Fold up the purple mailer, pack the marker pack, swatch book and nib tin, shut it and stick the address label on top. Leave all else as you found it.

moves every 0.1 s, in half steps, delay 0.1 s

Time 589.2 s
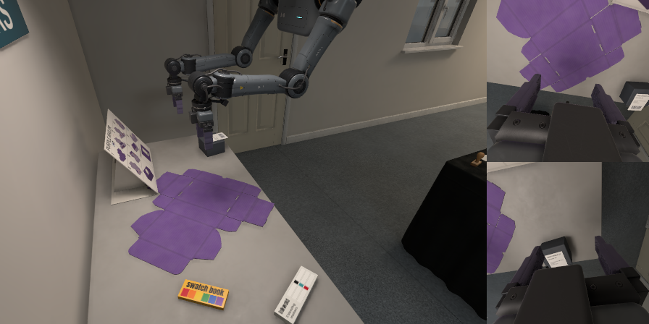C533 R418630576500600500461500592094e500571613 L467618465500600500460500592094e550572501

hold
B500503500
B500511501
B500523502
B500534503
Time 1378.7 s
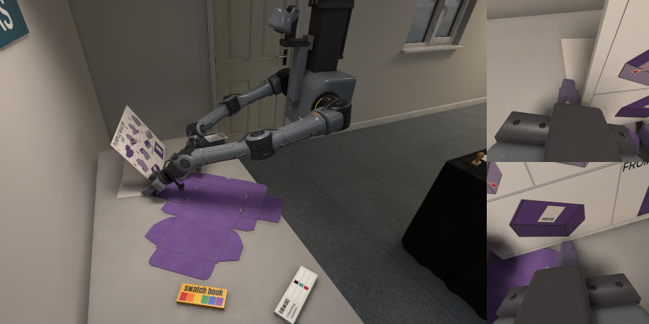C533 R411686507430571497491496600000e486627583 L395686471424565503504500600000e518615456

hold
hold
hold
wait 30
R502502470
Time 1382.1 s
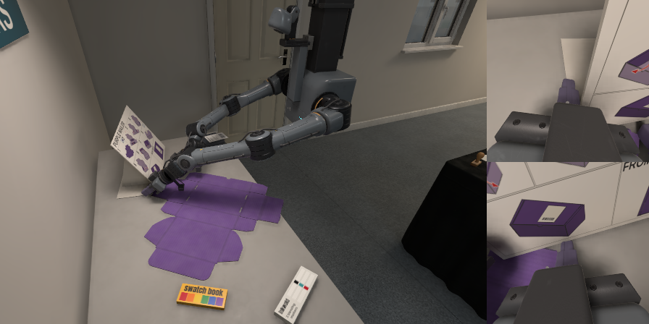C533 R410686507430571497492496600000e486627583 L395686472424565503504500600000e518615456

hold
hold
hold
hold
R502502470
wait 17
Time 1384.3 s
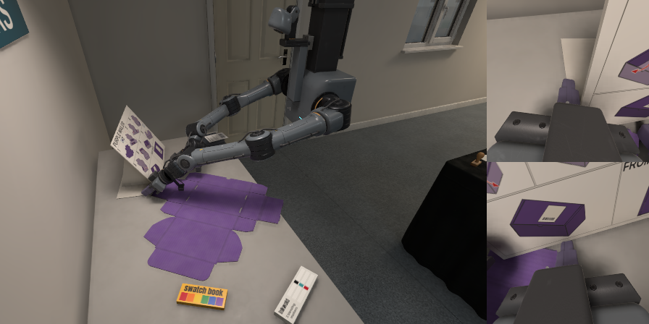C533 R410686506430571497492496600000e486627582 L395686471424565503504500600000e518616456

hold
hold
hold
hold
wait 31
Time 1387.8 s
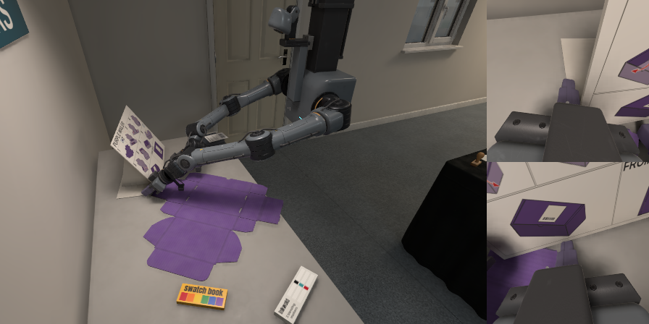C533 R410686506430571497492496600000e486627582 L395686472424565503504500600000e518616456

hold
hold
hold
hold
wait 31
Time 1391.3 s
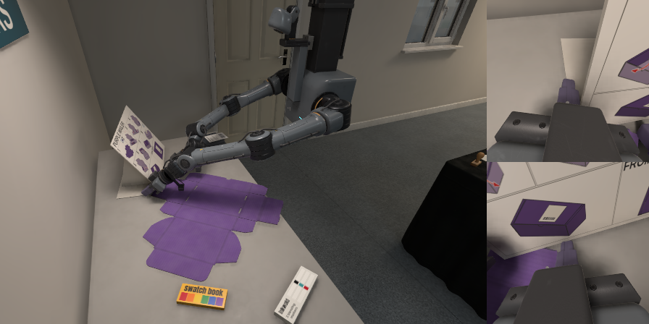C533 R410686506430571497492496600000e486627582 L395686472424565503504500600000e518616456

hold
hold
hold
hold
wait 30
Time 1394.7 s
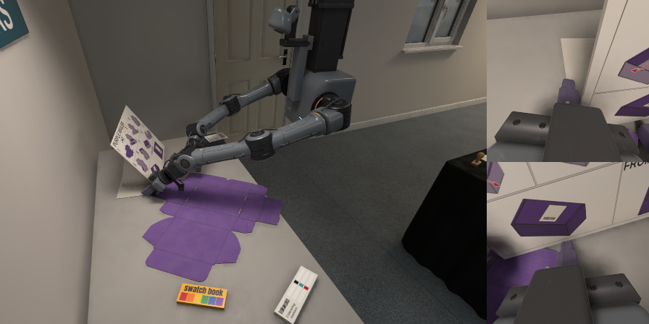C533 R410686506430571497492496600000e486627582 L395686472424565504504500600000e518616456

hold
hold
hold
hold
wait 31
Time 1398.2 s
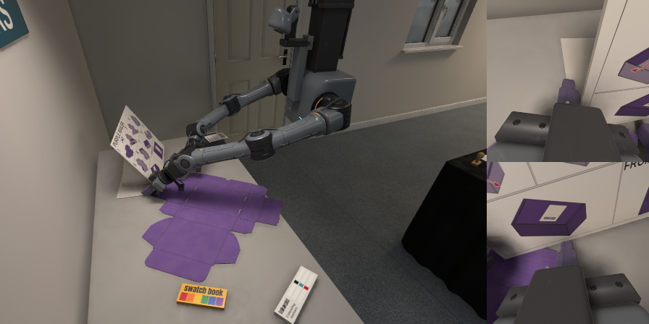C533 R410686506430571497492496600000e486627582 L395686472424565504504500600000e518616456

hold
R500502470
hold
R498502471
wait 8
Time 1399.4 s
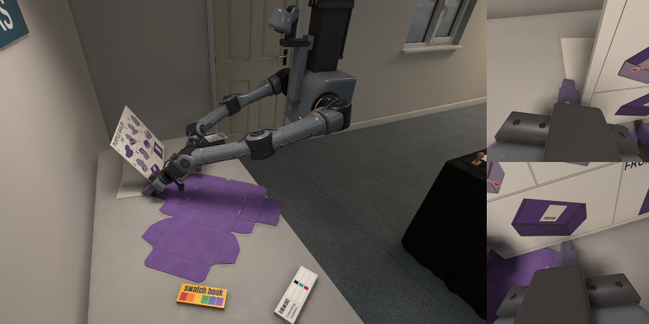C533 R410686506430571497491496600000e486627582 L395686472424565504504500600000e518615456

hold
hold
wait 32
R498502471
R498502470
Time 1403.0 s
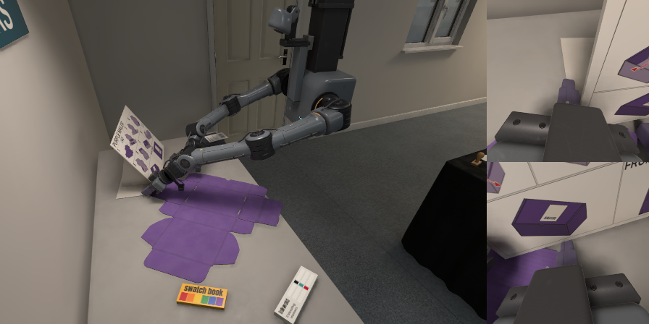C533 R410687506430571497491496600000e486627582 L395686472424565504504500600000e518616456

hold
hold
hold
hold
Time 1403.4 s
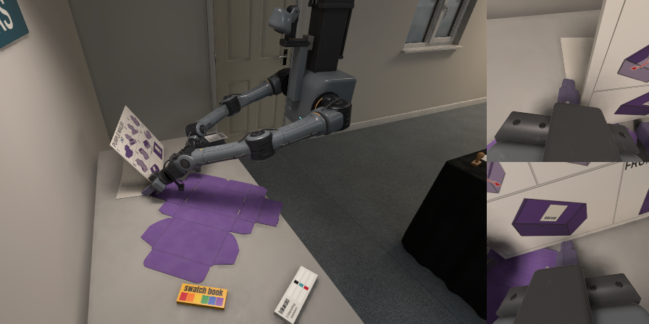C533 R410686506430571497491496600000e486627581 L395686471424565503504500600000e518615456

hold
hold
hold
hold
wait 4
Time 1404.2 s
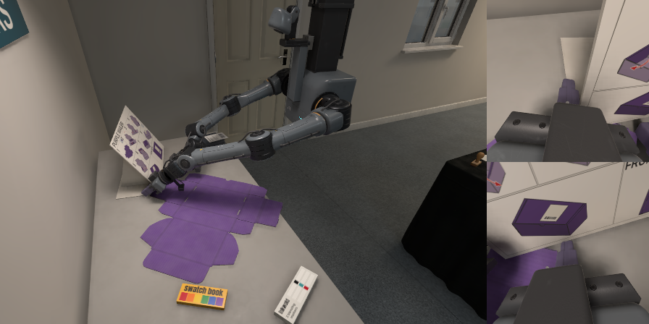C533 R410686506430571497491496600000e486627581 L395686471424565503504500600000e518616456

hold
R505506493
hold
hold
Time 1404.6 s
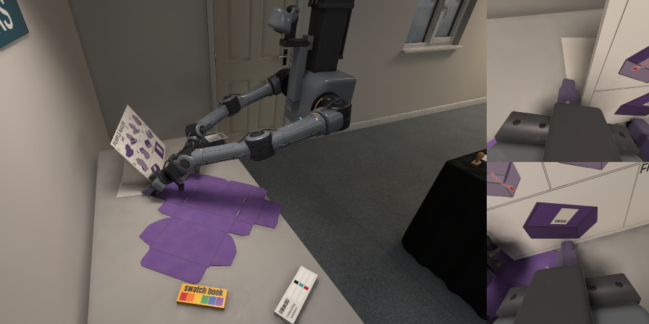C533 R409686503429571494491499600000e486627581 L395686473424565505505499600000e518616456

hold
hold
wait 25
R504506491
hold
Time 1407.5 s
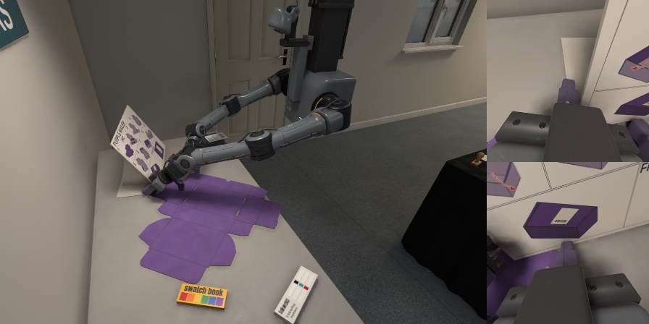C533 R409686503429571494491499600000e486627581 L395686473424565505505499600000e518616456

R503504489
hold
hold
R502504487
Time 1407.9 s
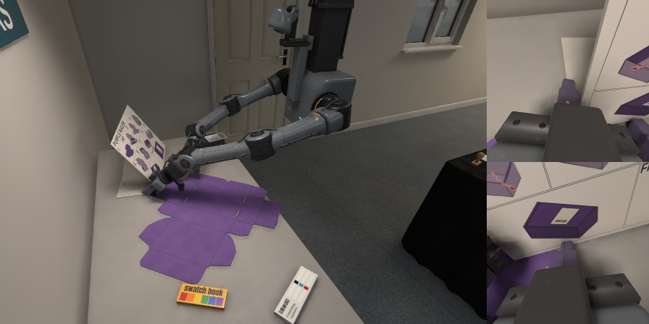C533 R409686503430571494491499600000e486626580 L395686473424565505505499600000e518616456

R501504486
hold
hold
R502504483
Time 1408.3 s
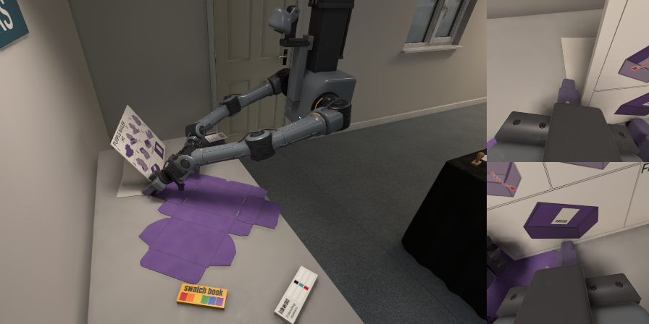C533 R409686503430571495491498600000e487626580 L395686473424565505505499600000e518616456

R501504481
hold
hold
hold
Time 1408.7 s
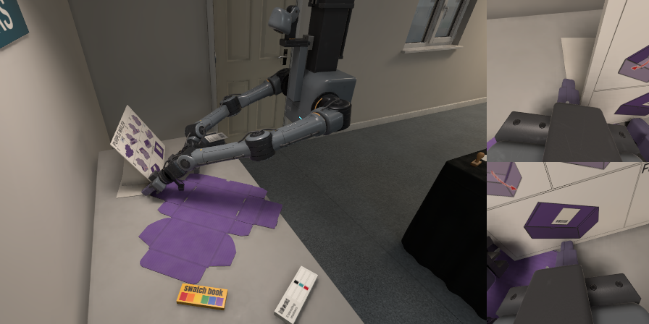C533 R409686502430571495491498600000e487626579 L395686472424565504505499600000e518616456

R502504483
R501504481
hold
R501504481
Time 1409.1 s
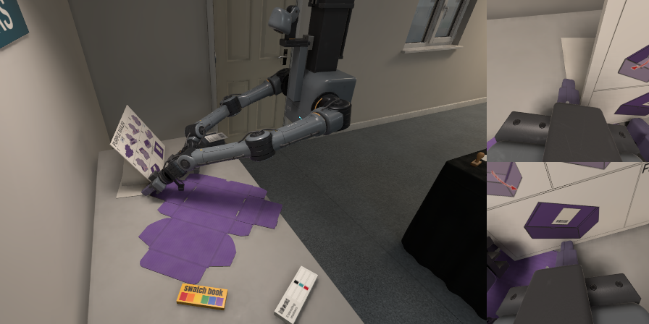C533 R409686502430571495491498600000e487626578 L395686472424565504505499600000e518616456

hold
hold
R506506486
R505506484
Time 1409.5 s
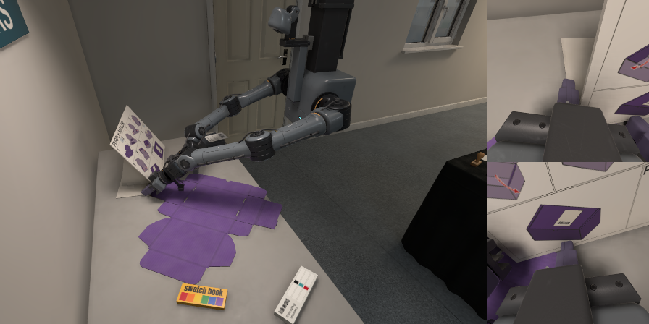C533 R408686501429570495491499600000e487626578 L395686472424564504505499600000e518616456

hold
hold
R505506484
R502506483
hold
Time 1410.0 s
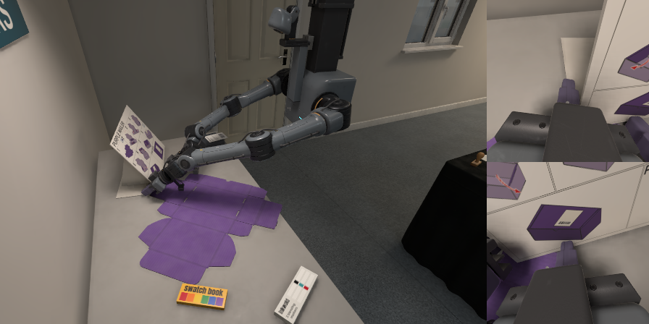C533 R408686501429570495492499600000e487626577 L395686472424564504505499600000e518616456

R502506483
hold
hold
R501506481
R500506479
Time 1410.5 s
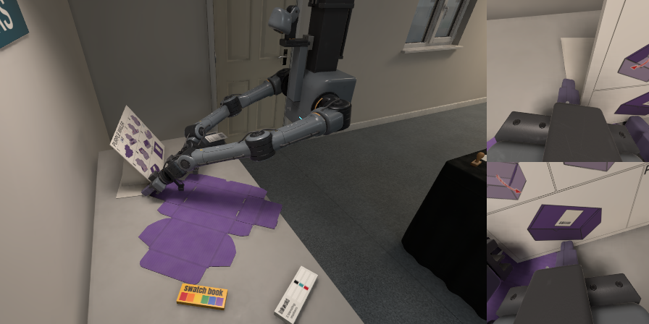C533 R408686501429570495492498600000e488625577 L395686472424564504505499600000e518616456

hold
hold
hold
R503506480
hold
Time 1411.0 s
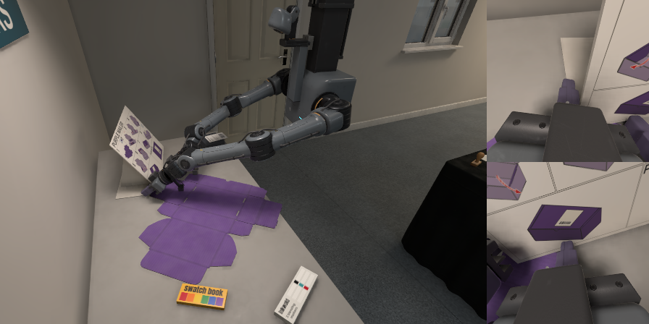C533 R407686500429570495492498600000e488625576 L395686471424565504504500600000e518616456

R502506478
hold
hold
hold
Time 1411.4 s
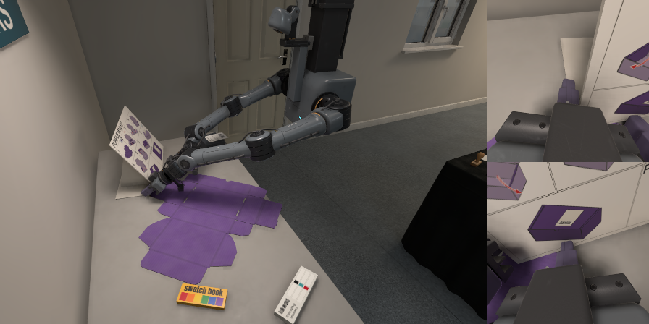C533 R407686500429570496492498600000e488625575 L395686471424565503504500600000e518616456

hold
R502506478
hold
R502508478
hold
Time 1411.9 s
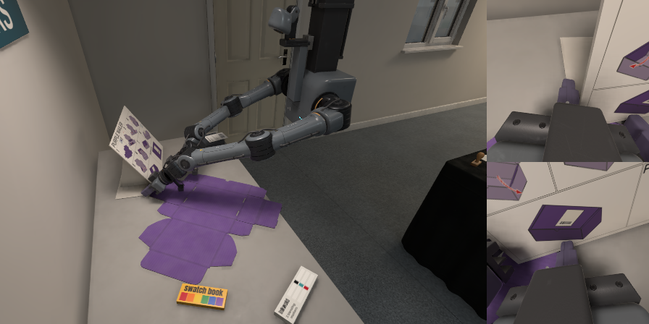C533 R407686500429570496492498600000e488625574 L395686471424565503504500600000e518616456

hold
R502508478
R501508477
R501508477
hold
